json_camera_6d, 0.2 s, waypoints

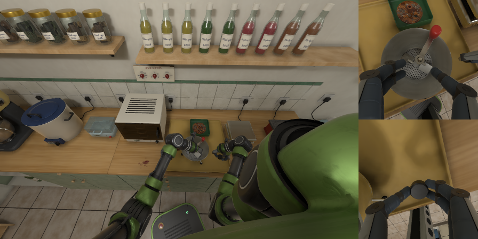R 281 257 902, 0 62 79, 96 23 -19, 24, tips 0 -21 144, 12 21 146, -12 20 146. L 95 179 853, 26 22 94, 89 32 -32, 46, tips 0 33 146, 12 -31 147, -12 -31 147. Base. Camera 1824, 0 -62 -78
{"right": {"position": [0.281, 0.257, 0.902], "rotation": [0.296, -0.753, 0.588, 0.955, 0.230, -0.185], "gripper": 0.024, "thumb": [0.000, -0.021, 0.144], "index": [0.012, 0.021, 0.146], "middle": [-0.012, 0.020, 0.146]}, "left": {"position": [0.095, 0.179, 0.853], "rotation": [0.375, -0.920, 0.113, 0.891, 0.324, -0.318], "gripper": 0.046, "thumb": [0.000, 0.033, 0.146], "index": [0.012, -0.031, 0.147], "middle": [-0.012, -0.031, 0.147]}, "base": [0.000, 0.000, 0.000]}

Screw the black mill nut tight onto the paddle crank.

{"right": {"position": [0.272, 0.221, 0.862], "rotation": [0.300, -0.751, 0.588, 0.954, 0.234, -0.188], "gripper": 0.009, "thumb": [0.000, -0.003, 0.137], "index": [0.012, 0.005, 0.141], "middle": [-0.012, 0.004, 0.140]}, "left": {"position": [0.078, 0.170, 0.819], "rotation": [0.415, -0.908, 0.053, 0.875, 0.383, -0.297], "gripper": 0.047, "thumb": [0.000, 0.033, 0.146], "index": [0.012, -0.032, 0.147], "middle": [-0.012, -0.031, 0.147]}, "base": [0.000, 0.000, 0.000]}
